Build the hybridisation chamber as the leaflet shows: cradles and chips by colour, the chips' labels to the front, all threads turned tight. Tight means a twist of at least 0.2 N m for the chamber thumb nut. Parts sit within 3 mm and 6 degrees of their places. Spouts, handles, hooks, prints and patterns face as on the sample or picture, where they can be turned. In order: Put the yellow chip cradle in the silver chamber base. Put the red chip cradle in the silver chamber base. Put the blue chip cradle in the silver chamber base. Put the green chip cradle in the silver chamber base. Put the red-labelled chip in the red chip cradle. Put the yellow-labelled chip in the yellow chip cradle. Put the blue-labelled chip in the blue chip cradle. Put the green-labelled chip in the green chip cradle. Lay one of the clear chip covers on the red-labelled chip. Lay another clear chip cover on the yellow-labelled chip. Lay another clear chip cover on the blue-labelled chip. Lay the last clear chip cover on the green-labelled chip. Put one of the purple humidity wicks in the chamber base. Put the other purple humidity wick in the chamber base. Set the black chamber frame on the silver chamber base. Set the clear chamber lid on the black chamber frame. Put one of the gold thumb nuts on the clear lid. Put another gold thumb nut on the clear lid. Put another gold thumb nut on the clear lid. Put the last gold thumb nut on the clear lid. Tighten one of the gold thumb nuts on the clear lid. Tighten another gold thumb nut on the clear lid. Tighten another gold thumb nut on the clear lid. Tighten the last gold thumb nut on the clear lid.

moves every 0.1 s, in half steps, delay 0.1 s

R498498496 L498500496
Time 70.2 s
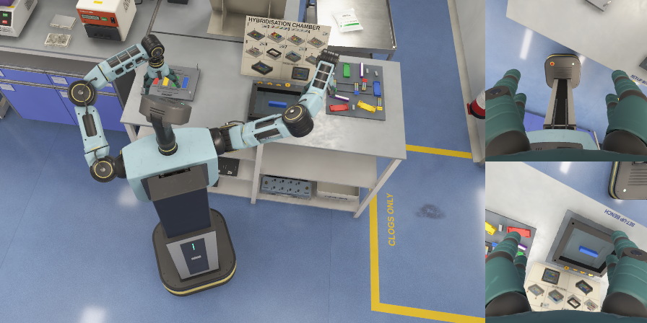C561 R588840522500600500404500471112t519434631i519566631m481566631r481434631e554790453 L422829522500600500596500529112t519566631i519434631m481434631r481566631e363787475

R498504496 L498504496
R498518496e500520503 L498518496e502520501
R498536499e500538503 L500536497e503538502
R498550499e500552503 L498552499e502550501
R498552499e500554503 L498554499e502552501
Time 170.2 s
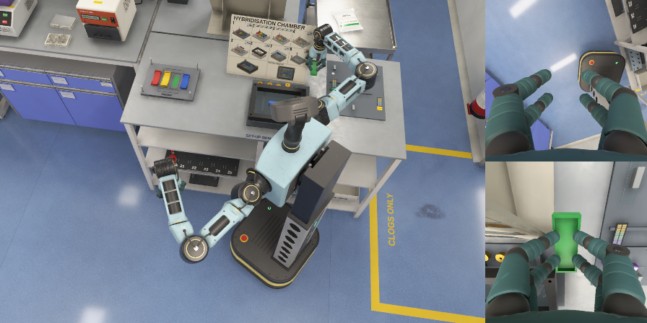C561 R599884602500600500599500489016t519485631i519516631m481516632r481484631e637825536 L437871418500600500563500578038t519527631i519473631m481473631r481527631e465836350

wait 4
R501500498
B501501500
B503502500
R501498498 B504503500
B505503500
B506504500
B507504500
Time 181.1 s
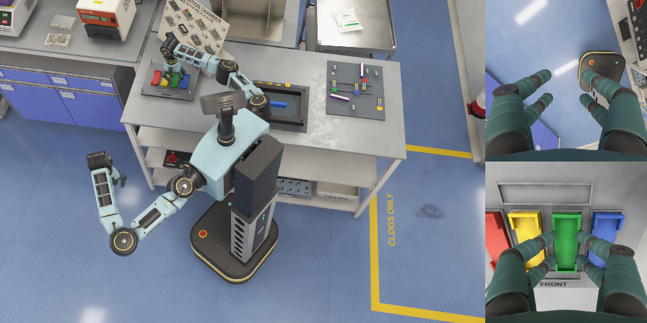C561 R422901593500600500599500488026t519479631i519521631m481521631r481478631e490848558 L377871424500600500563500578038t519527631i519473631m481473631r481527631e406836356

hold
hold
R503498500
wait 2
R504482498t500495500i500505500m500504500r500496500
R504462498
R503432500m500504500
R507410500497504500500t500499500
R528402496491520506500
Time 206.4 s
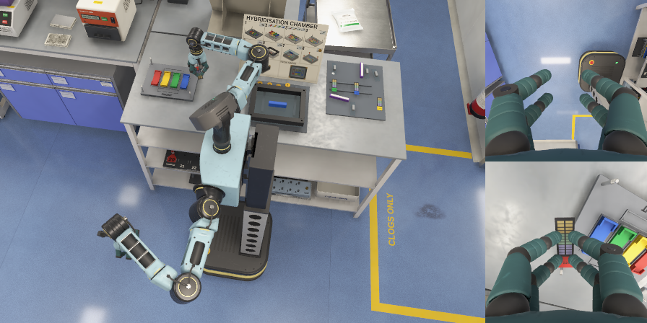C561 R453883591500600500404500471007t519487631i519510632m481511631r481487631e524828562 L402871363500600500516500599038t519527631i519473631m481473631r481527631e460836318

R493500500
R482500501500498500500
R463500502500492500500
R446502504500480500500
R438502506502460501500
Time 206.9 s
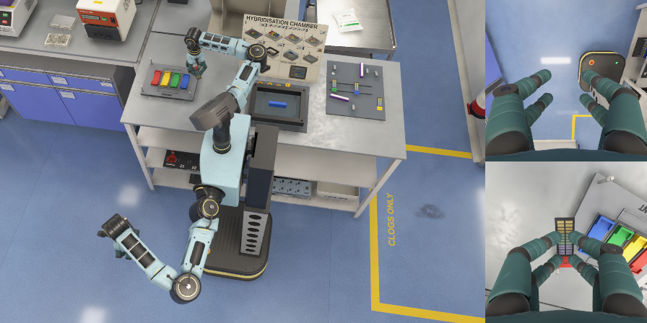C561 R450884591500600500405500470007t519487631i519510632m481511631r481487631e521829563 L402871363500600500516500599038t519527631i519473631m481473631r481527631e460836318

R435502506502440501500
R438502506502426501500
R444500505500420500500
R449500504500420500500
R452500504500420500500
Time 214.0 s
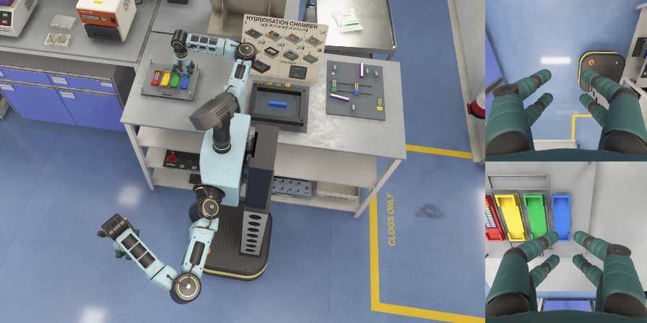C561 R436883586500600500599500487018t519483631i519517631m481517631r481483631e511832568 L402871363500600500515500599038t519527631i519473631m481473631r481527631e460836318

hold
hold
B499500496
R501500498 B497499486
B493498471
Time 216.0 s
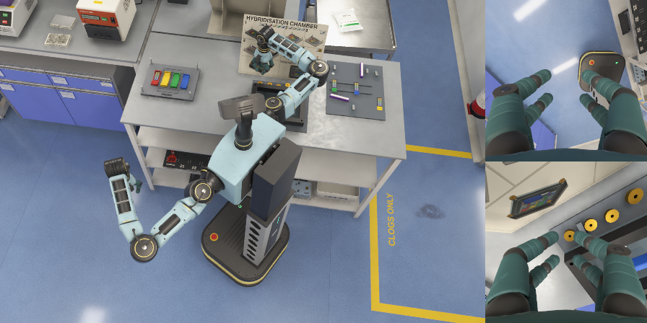C561 R537883596500600500579500438018t519483631i519517631m481517631r481483631e593832543 L394872422500600500564500577038t519527631i519473631m481473631r481527631e422836353

B490489444
B489487437
B488487431
B488487429
B489487432
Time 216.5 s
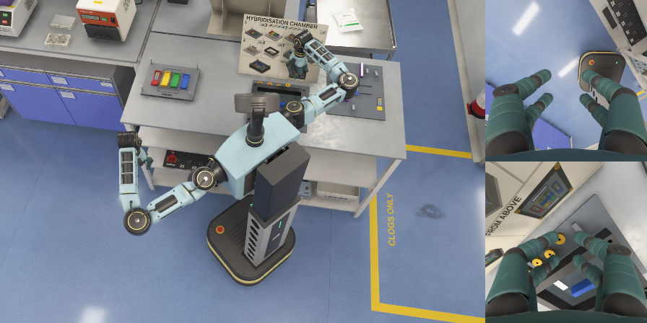C561 R580884589500600500563500423018t519483631i519517631m481517631r481483631e618832528 L402871450500600500579500562038t519527631i519473631m481473631r481527631e414836374

B490487438
B491489446
B493492457
B495495471
B498497486
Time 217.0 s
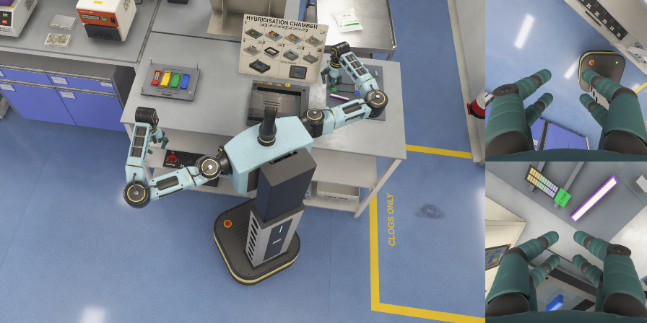C561 R619884574499600500545500411018t519483631i519517631m481517631r481483631e645832502 L415871476500600500590501543038t519527631i519473631m481473631r481527631e411836402

hold
hold
hold
hold
hold
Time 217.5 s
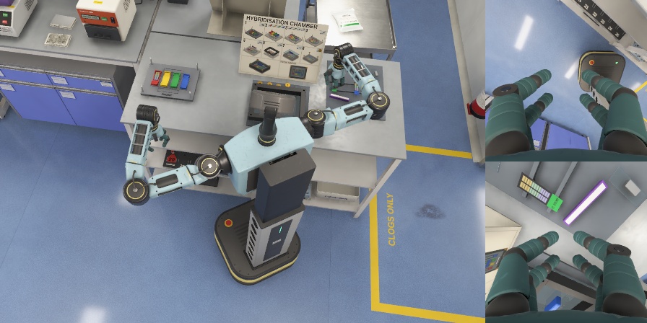C561 R619884574500600500545500411018t519483631i519517631m481517631r481483631e646832502 L415871477500600500590500543038t519527631i519473631m481473631r481527631e411836403

R515500497
R534500495500498500500
R564502491500490500500
R590502488500480500500
R613504483500466500500
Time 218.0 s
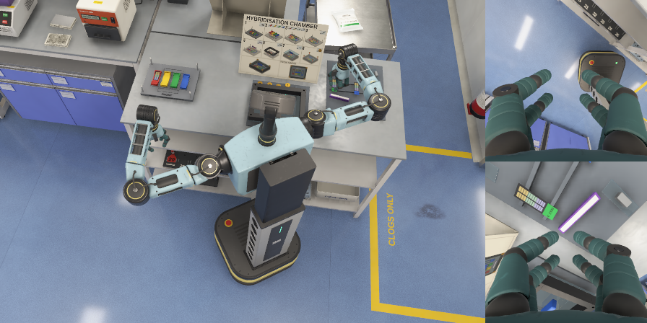C561 R626884573500600500548500412018t519483631i519517631m481517631r481483631e646831500 L415871477500600500590500543038t519527631i519473631m481473631r481527631e411836403

R627504481501454498500
R633504481501444498500
R636504480501436498500e504502478
R636502480501432498500e503508490
R636504480501432498500
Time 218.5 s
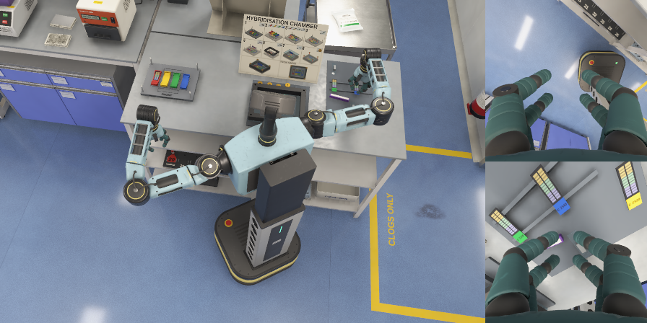C561 R653885570499600500577500436018t519483631i519517631m481517631r481483631e648830494 L415871476500600500590500543038t519527631i519473631m481473631r481527631e411836403

R636508480501434498500
R631516479501438498500
R612534482500446497500
R585552487500458497500
R550556493500472497500
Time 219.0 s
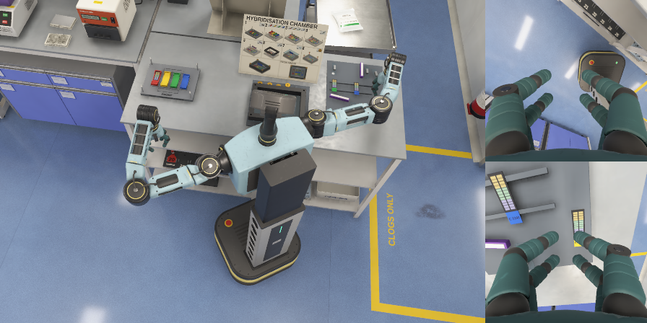C561 R682891566499600500598501478018t519483631i519517631m481517631r481483631e647832498 L415871476500600500590500543038t519527631i519473631m481473631r481527631e411835403

R524548495
R507530498
hold
hold
hold
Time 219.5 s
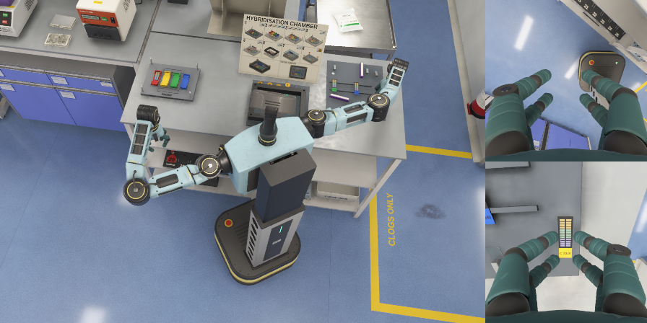C561 R685897566500600499599500484018t519483631i519517631m481517631r481483631e646833501 L415871476500600500590500543038t519527631i519473631m481473631r481527631e411835403

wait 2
R498508493
R496518489502502501500
R497530488
R498536489
R498536493501502498500
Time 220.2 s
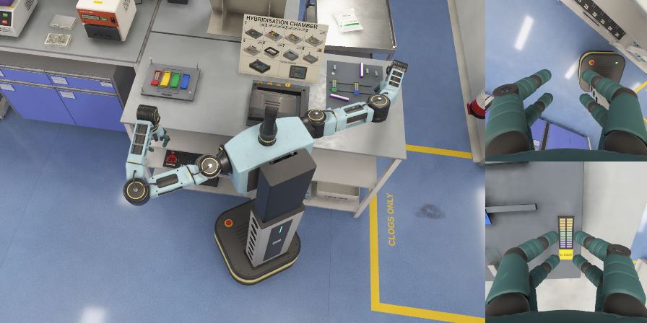C561 R684901564499600500599500484018t519483631i519517631m481517631r481483631e646833499 L415871476500600500590500543038t519527631i519473631m481473631r481527631e411835403

R498530496
R500518497
R501508498500500500500
hold
Rt500505500i500495500m500495500r500505500
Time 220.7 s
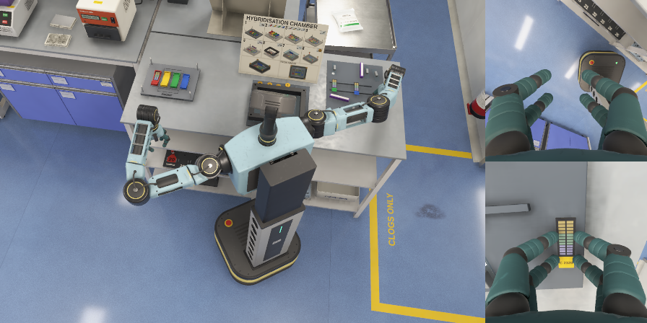C561 R684906564500600500599500483018t519483631i519517631m481517631r481483631e646833500 L415871476500600500590500543038t519527631i519473631m481473631r481527631e411835403

hold
hold
Rt500505500i500495500m500495500r500505500
Rt500505500i500495500m500495500r500505500
Rt500499500i500495500m500495500
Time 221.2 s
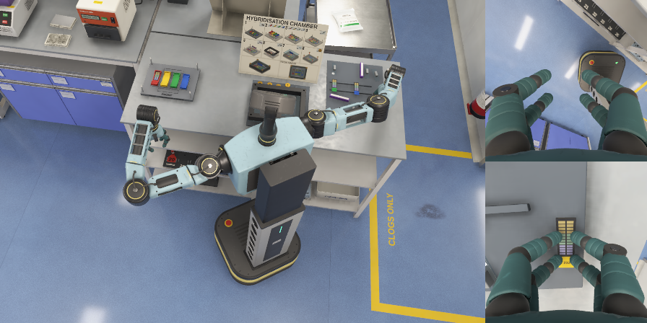C561 R684906564500600500599500483008t519488631i519512631m481512631r481488631e646833500 L415871476500600500590500543038t519527631i519473631m481473631r481527631e411835403

Rt500502499i500496499m500496499r500503499
Rt500506497i500492496m500492496r500508496
Ri500492496m500492496
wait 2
R500494497
R500482497
R500460497
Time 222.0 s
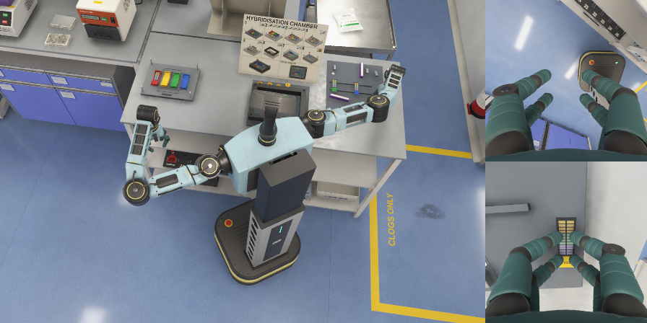C561 R684905564500600500599500483007t519489631i519512631m481512631r481488631e646833500 L415871476500600500590500543038t519527631i519473631m481473631r481527631e411835403

R498440499e502498487
R493414500
R480400500
R449408504
R413430509
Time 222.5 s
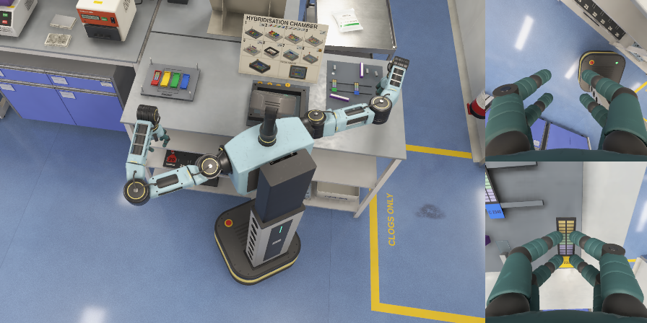C561 R681888565500600500599500483007t519489631i519512631m481512631r481488631e647831496 L415871476500600500590500543038t519527631i519473631m481473631r481527631e411836403

R386456514
R369476516e503498482
R364488517
R364492517
R364494517
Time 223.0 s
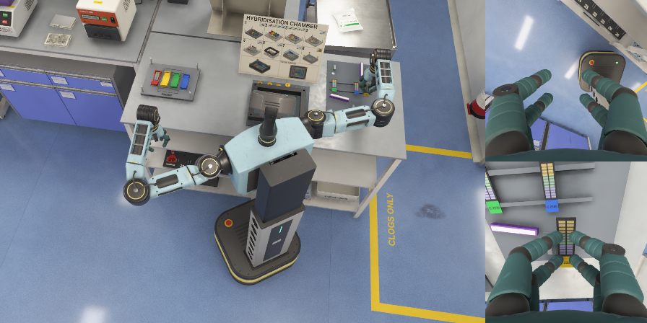C561 R658883568501600500599499483007t519489631i519512631m481512631r481488631e648830492 L415871476500600500590500543038t519527631i519473631m481473631r481527631e411836403

R365494515
R363494514
R365494515
R373498514
R386502514
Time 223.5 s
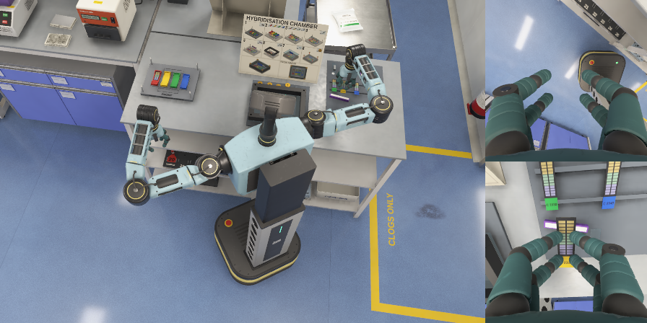C561 R630881572501600500599499483007t519489631i519512631m481512631r481488631e647830496 L415871476500600500590500543038t519527631i519473631m481473631r481527631e411836403

R416510509
R445514506
R472512501
hold
R497502498
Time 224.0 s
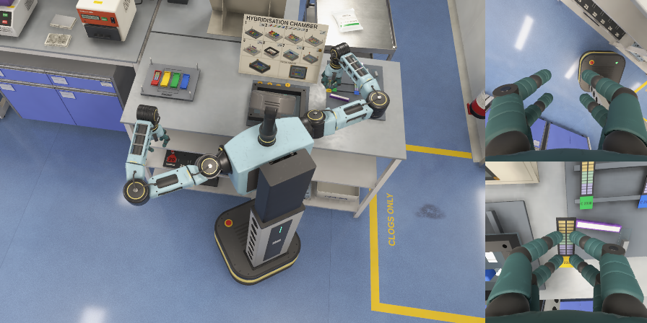C561 R615884574501600500599499483007t519489631i519512631m481512631r481488631e645831503 L415871476500600500590500543038t519527631i519473631m481473631r481527631e411836403

hold
hold
B500500501
B501501508
B502503521
B503505536
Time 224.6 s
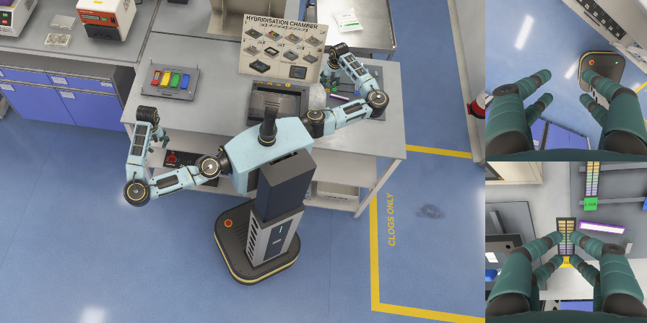C561 R613884575500600500599500485007t519489631i519512631m481512631r481488631e644831504 L414871474500600500590500544038t519527631i519473631m481473631r481527631e411836402

B504506550
B505507560
B505508566
B505509570
B505509570
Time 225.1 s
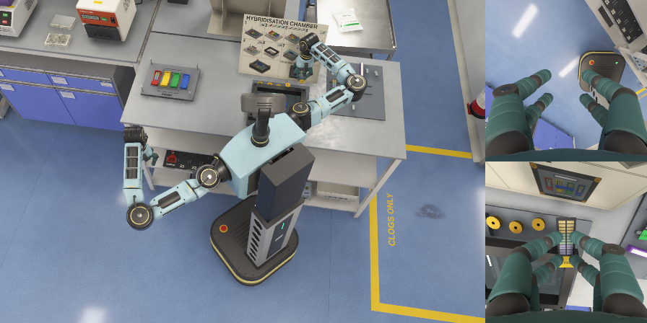C561 R577884589500600500600500506007t519489631i519512631m481512631r481488631e626831525 L405871449500600500578500563038t519527631i519473631m481473631r481527631e416836379

B505508566
B505507559
B504506549
B503505536
B502503522
